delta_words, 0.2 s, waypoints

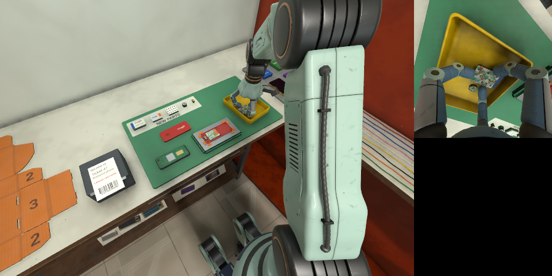R 163 566 563, 0 100 0, -78 0 -62, 38, tips 0 -24 131, 25 13 133, -25 13 132. Base. Camera 1384, 0 81 59, 100 0 0

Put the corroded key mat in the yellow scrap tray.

R up 1 tipaway 0 close 15i498499500m502500500 B500500500
